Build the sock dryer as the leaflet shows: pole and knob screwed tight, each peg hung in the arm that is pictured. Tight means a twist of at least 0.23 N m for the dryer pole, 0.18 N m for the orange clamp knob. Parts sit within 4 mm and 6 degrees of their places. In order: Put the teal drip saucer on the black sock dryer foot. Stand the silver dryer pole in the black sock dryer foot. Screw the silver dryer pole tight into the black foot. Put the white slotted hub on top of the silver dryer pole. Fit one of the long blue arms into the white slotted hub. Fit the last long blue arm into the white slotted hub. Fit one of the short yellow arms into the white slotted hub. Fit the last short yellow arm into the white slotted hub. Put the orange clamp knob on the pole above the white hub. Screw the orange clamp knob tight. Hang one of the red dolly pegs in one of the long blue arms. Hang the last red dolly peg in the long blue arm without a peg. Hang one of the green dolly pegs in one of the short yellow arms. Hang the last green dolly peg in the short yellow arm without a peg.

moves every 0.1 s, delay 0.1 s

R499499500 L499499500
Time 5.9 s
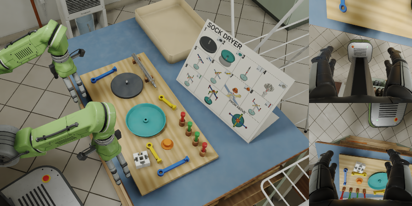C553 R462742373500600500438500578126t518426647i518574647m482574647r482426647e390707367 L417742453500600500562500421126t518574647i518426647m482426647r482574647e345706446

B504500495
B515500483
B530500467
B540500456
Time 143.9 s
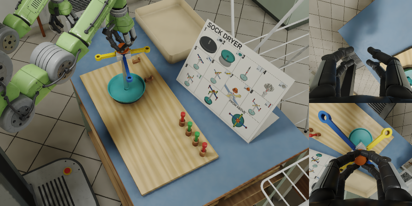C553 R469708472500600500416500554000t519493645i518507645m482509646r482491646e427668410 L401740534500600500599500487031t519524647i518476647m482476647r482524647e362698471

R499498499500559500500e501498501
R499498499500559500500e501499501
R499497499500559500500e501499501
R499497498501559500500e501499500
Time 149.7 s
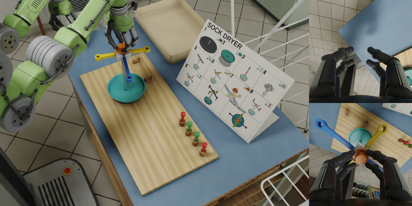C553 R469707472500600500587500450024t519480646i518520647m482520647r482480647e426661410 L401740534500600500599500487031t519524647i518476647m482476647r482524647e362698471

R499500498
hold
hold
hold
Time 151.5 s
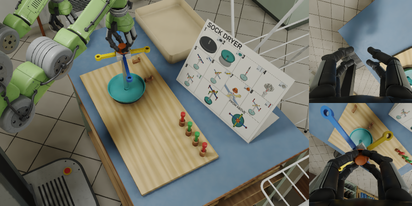C553 R469708472500600500592500462007t519489647i518511647m482512647r482488647e426662409 L401740534500600500599500487031t519524647i518476647m482476647r482524647e362698471

R499500499500556500500i500499499r500507499
R499500498500558500500t500505498i500492497m500491497r500507497
R499500498500558500500t500510496i500487494m500485494r500512494e502507502
R499500498501558500500t500513494i500481491m500480492r500516491
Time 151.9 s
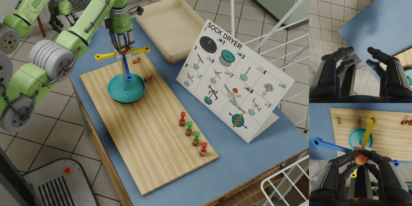C553 R469708472500600500544500410005t518489647i518510647m482512647r482491648e427666410 L401740534500600500599500487031t519524647i518476647m482476647r482524647e362698471

R499499498501559500500m500483492r500517491e501502500
R499499498500559500500r500516492e501499500
R499498499500558500500m500485493e501498501
R499498499500558500500e501500501
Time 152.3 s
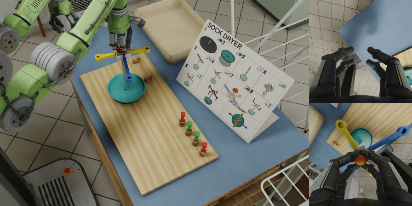C553 R469708472500600500453500412000t519492645i518507646m482508645r482492646e427668410 L401740534500600500599500487031t519524647i518476647m482476647r482524647e362698471

R499498499500558500500e501499501
R499498499500558500500e501499500
R499498498500559500500e501499500
R499498498501559500500e501500500
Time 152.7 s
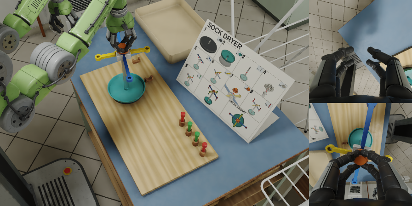C553 R469708472500600500403500476000t519492645i518507646m482508645r482492646e427668410 L401740534500600500599500487031t519524647i518476647m482476647r482524647e362698471

R500498498500558500500e501500501
R500498498500558500500e501499501
R499498498500558500500e501498501
R499498498500559500500e501498501
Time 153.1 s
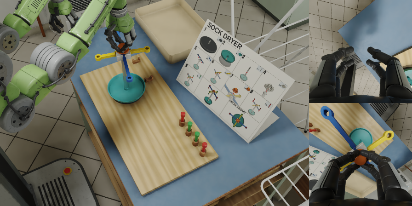C553 R469708472500600500417500556000t519492645i518507646m482508646r482492646e427668410 L401740534500600500599500487031t519524647i518476647m482476647r482524647e362698471

R499498498500558500500e501499501
R499498498500558500500e501500501
R499498498501559500500e501499501
R499498498501556500500e501499501
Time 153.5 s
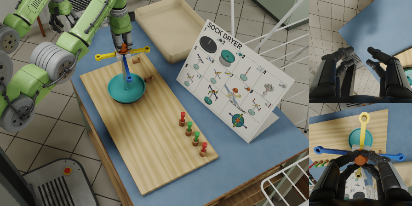C553 R469708472500600500476501597000t519492645i518507646m482508646r482492646e427668410 L401740534500600500599500487031t519524647i518476647m482476647r482524647e362698471

R499498498500543500500
R499498498500529500500
R499498498500521500500e501498501
R499498498500519500500
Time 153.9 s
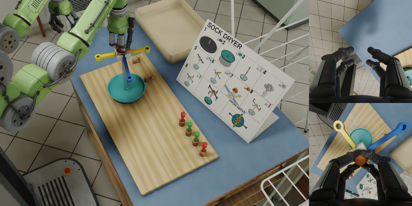C553 R469708472500600500538500592000t519492645i518507646m482508646r482492646e427669411 L401740534500600500599500487031t519524647i518476647m482476647r482524647e362698471

R499498498500519500500t500506498i500489495m500490496r500511495e500496500
R499498498501519500500t500507497i500487494m500489495r500513494
R499498498501519500500t499506498i500489495m500490496r500511495e500497500
R499498498500519500500t499507497i500487494m500489495r500512494
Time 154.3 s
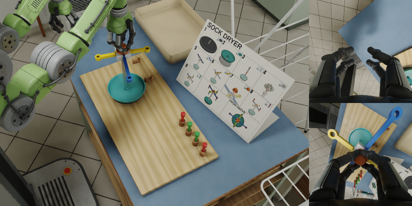C553 R469708472500600500565500576000t519492646i518507646m482508646r482492646e427668410 L401740534500600500599500487031t519524647i518476647m482476647r482524647e362698471

R499498498500519500500i500488495r500511495
R499498498500519500500i500487494r500512494
R499498498500519500500i500488494r500512495
R499498498500519500500i500487494r500512494
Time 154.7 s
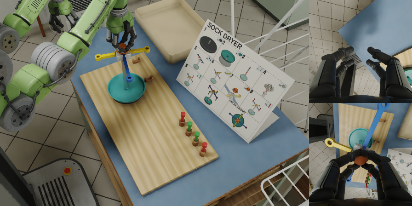C553 R469708472500600500581500558000t519492646i518507647m482508646r482492646e427668411 L401740534500600500599500487031t519524647i518476647m482476647r482524647e362698471

R499498498500519500500i500488494r500512495
R499498498500519500500i500487494
R499498498500519500500i500488494
R499498498500519499500i500487494
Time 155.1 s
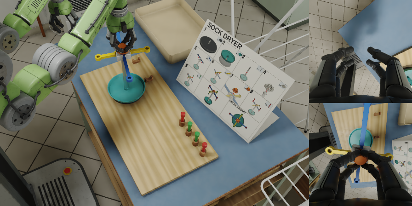C553 R469708472500600499595501531000t519492646i518507647m482508646r482492647e428670411 L401740534500600500599500487031t519524647i518476647m482476647r482524647e362698471

R499498498500520499500i500488494
R499498498500518500500
R499498498501511500500
R499498498501504500500
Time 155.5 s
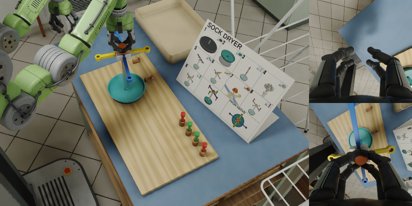C553 R469708472500600499600500507000t519492646i518507647m482508646r482492647e428672412 L401740534500600500599500487031t519524647i518476647m482476647r482524647e362698471

R499498498500501500500
hold
hold
hold
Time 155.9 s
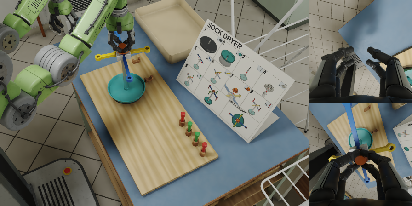C553 R469708472500600499600500503000t519492646i518507647m482508646r482492647e428672412 L401740534500600500599500487031t519524647i518476647m482476647r482524647e362698471

hold
R499497498
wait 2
Ri500486494m500488495r500513494
R499496498500499500500t499503498i500492496m500493497r500507496
Rt499495500i500503499m500503500r500497499
R499496498501498500500t499489501i500511500m500510501r500490500
R498496498501497500500t499489501i500512500m500511500r500489500
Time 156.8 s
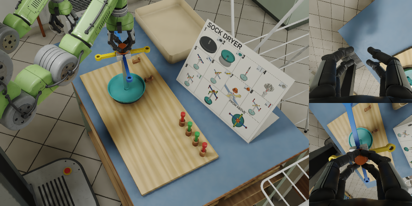C553 R469708472500600499600500504001t519491646i518508646m482509646r482491646e428672412 L401740534500600500599500487031t519524647i518476647m482476647r482524647e362698471

R498497498500493500500t500491500i500511500m500510500r500489500
R499500498499474500500t500497500i500505500m500504500r500495500e499491499
R500500499500454500500i500501500r500499500
R500500499500444500500t500501500m500499500
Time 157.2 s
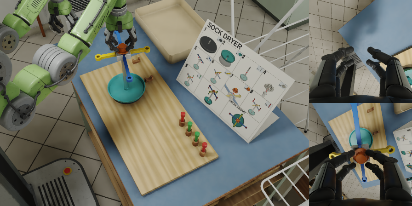C553 R469707471500600499595500530025t518479646i518520646m482520646r482479646e427668411 L401740534500600500599500487031t519524647i518476647m482476647r482524647e362698471

R500499498500443500500
R499499498500442500500
R499500498500442500500e498487497
R499499498500442500500
